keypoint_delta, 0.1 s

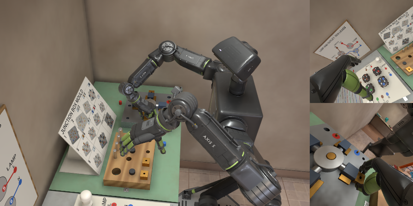R -9 1104 1222, 1 100 -1, 100 -1 -7, 28, tips 15 25 124, 25 68 126, 7 68 126, -10 43 56, -22 42 51. L -13 702 633, 0 100 0, 100 0 -10, 96, tips 15 12 123, 21 -106 124, 4 -106 125, -13 -107 122, -28 -104 102. Base. Camera 1173, 2 63 77, 100 -3 0

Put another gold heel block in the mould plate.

R501503499514499500484499502t503527491i498486496m499486495r500500500l501500500 L500500500 B500500500
